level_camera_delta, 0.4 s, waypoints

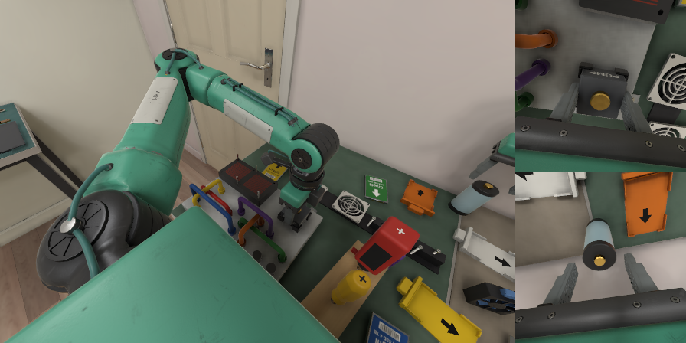R 591 353 312, 14 98 15, -74 0 67, 65. L 100 422 271, 0 100 1, 66 0 75, 55. Base. Camera 476, 0 71 70, 100 0 0

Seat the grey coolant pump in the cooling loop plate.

R501501501500500500500 L500509501499500500481 B500500500
